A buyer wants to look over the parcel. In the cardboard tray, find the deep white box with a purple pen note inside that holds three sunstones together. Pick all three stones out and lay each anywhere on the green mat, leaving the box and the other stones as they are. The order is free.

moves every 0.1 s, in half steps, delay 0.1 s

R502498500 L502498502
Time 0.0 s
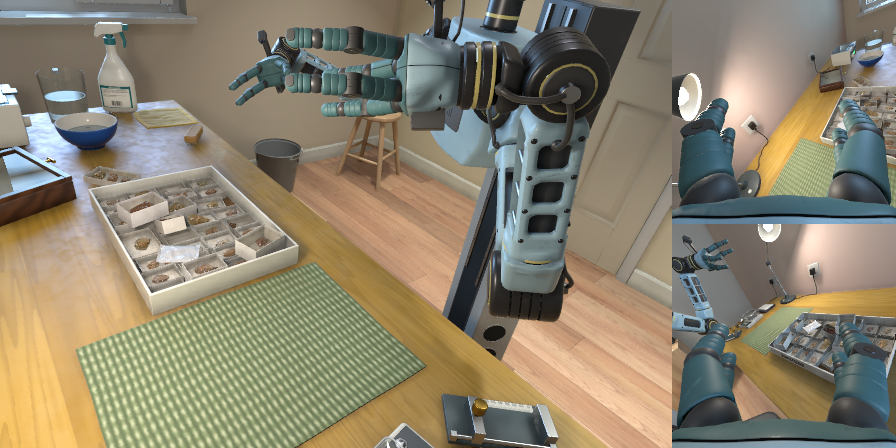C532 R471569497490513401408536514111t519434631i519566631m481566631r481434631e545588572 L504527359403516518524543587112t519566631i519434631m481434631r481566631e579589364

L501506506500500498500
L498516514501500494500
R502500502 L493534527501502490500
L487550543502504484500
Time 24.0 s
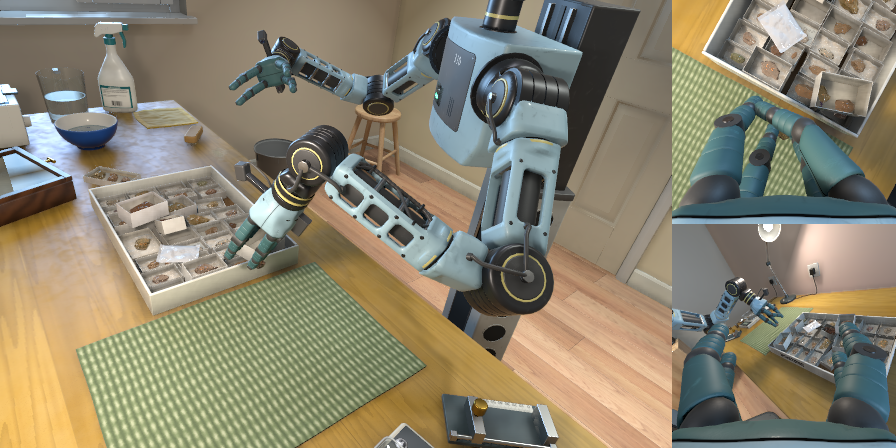C532 R471569497490513401408536514111t519434631i519566631m481566631r481434631e545588572 L482607394456588518538499593000t519478624i519469639m481487640r481512640e574588363

L516528379498454500500m500519494
L515528383498456500500
L514524399498458500500t500493495i500512498m500517495r500482495
L512520417498464500500m500518494
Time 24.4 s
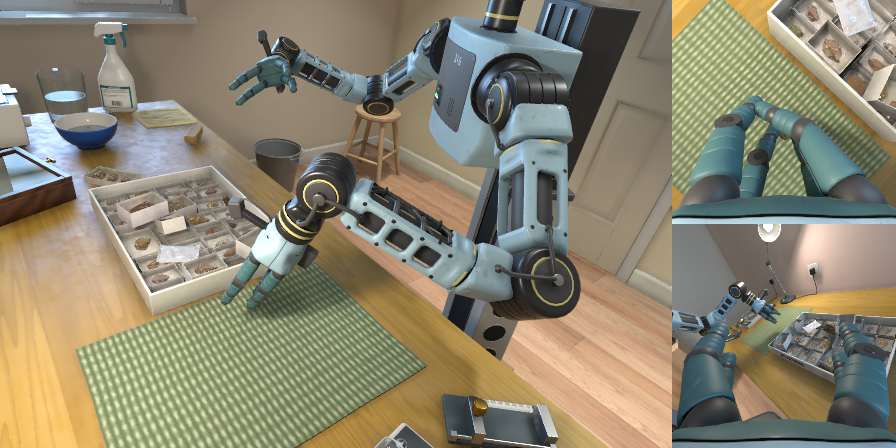C532 R471569497490513401408536514111t519434631i519566631m481566631r481434631e545588572 L484611374453588507514499599000t519478624i519469639m481488640r481513640e581588363

L509516439498472500500m500519494r500481495
L507516455498482500500r500480494
L506524464i500513499m500519494
L505530470500494500500t500494494i500513500r500479494
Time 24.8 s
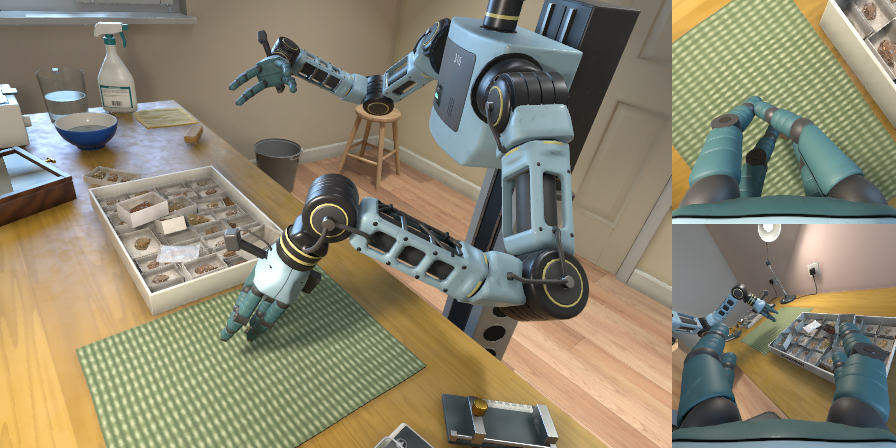C532 R471569497490513401408536514111t519434631i519566631m481566631r481434631e545588572 L485615363453588499498500600000t519477624i519468639m481488640r481513640e584588363

L504532478m500520494
L504532484i500513500
L503528492t500494494m500521494
L502522496r500481494
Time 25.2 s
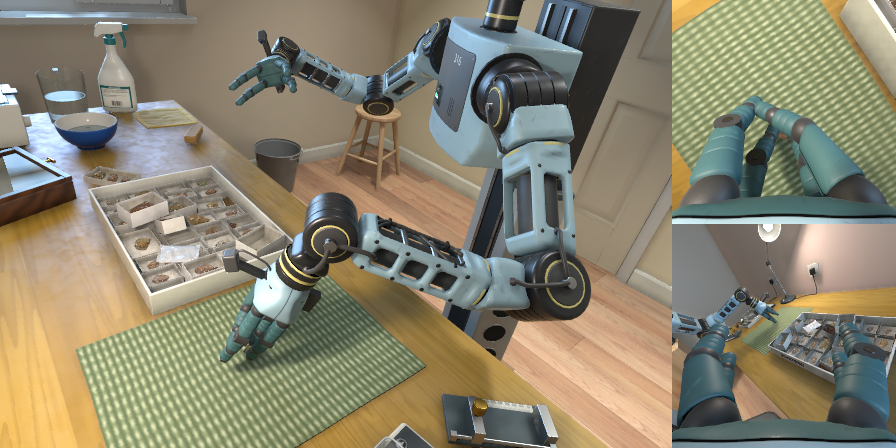C532 R471569497490513401408536514111t519434631i519566631m481566631r481434631e545588572 L485619358453588498495500600000t519478624i519468639m481487640r481512640e585589364

L502512500m500522493
Li500512499
Lt500493495r500479493
Lm500522493r500478493
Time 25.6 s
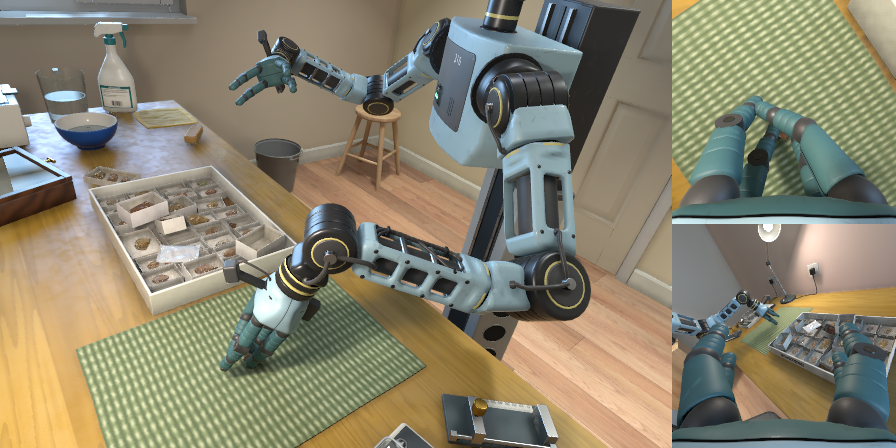C532 R471569497490513401408536514111t519434631i519566631m481566631r481434631e545588572 L485622358453588498495500600000t519478623i519469640m481488640r481513640e586590365

Lr500477493
Li500512498r500477492
Li500511499m500498500r500502500
Lt500491495i500512499m500497501r500503501
